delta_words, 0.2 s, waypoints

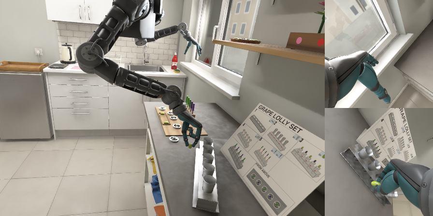R 156 441 719, -4 91 -42, 99 0 -11, 3, tips 16 34 124, 16 60 125, 7 44 67, -10 41 59. L 261 170 1674, 0 100 0, -99 0 16, 96, tips 15 12 123, 21 -106 124, 4 -106 125, -13 -107 122. Base. Camera 553, 3 37 93, 100 -8 0

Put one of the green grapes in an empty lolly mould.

R right 13 up 6 near 54 tipnear 4 cw 8 tipleft 1 close 3t500504499i501495499m500500501r500500500 L right 0 B500500500
